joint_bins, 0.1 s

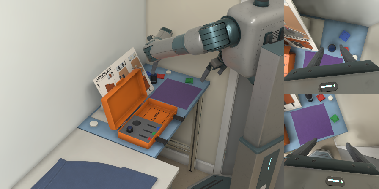R joints -12 -2 -24 135 -15 -101 15, 401 -116 144, 42 0 -91, 0 -100 0, 128. L joints 58 9 -76 62 43 -84 100, 715 79 101, 18 18 -97, 73 -69 1, 69. Torso joints 942. Base. Camera -927 1266 1337, 68 -45 -58, -56 -83 0

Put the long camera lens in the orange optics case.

128 128 128 128 128 128 128 255 126 126 128 122 126 132 126 137 128 128 128 128
